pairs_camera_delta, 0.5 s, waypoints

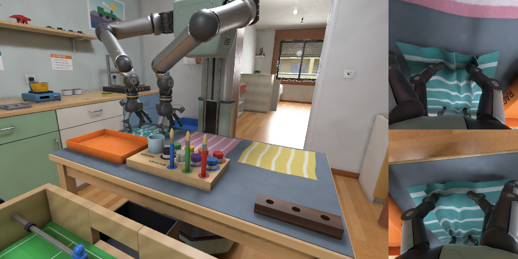R -309 -13 1060, -2 96 29, 46 -25 85, 56, tips 0 -38 145, 23 98 133, 0 35 147, -23 102 129. L -136 10 998, -2 96 29, -45 25 -86, 40, tips 0 33 145, 23 -102 129, 0 -24 147, -23 -103 129. Base. Camera 318, 2 -96 -29

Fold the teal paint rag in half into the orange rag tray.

R: position x=+0 y=+2 z=+3 rotation rx=+0.4 ry=+0.0 rz=-0.2 grip=-56 thumb thumb_x=+0 thumb_y=+32 thumb_z=-8 index index_x=+0 index_y=-8 index_z=+6 middle middle_x=+0 middle_y=-39 middle_z=-11 ring ring_x=+0 ring_y=-10 ring_z=+8 | L: position x=+1 y=+2 z=+2 rotation rx=+0.4 ry=+0.2 rz=-0.2 grip=-40 thumb thumb_x=+0 thumb_y=-29 thumb_z=-8 index index_x=+0 index_y=+9 index_z=+8 middle middle_x=+0 middle_y=+32 middle_z=-13 ring ring_x=+0 ring_y=+9 ring_z=+8 | base forward=+0 left=+0 turn_left=+0.0
